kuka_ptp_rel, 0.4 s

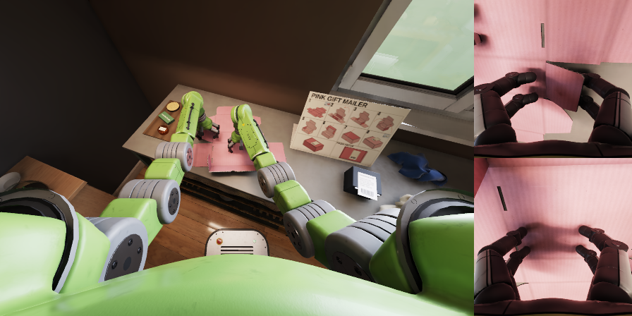R joints -20 23 31 42 141 116 69, 576 -19 17, 1 0 -100, -3 100 0, 80, tips 19 -48 146, 18 49 146, -18 48 146, -18 -48 146. L joints 0 42 12 34 43 -107 -54, 654 157 21, 1 -15 -99, -2 99 -15, 46, tips 18 31 131, 18 -31 131, -18 -31 131, -18 31 130. Torso joints 716. Base. Head 0 60. Camera 91 -1 746, 50 0 -87, 0 -100 0

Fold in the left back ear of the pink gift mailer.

R: GRIP(86.0)
L: PTP_REL {A1 -3.86, A2 -1.12, A3 3.62, A4 0.66, A5 1.72, A6 -3.55, A7 6.06}
L: GRIP(45.3)
